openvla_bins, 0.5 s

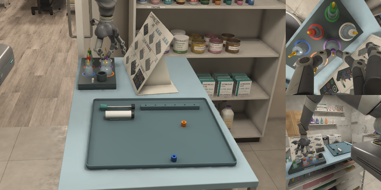R -180 -198 1680, -8 82 57, 67 -38 64, 12, tips 0 -19 176, 30 100 174, 0 16 178, -30 94 176. Base. Camera 703, 3 -89 -46

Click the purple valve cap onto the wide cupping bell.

127 135 131 128 128 128 0 128 132 126 128 123 130 128 121 124 128 128 128 128 128 128
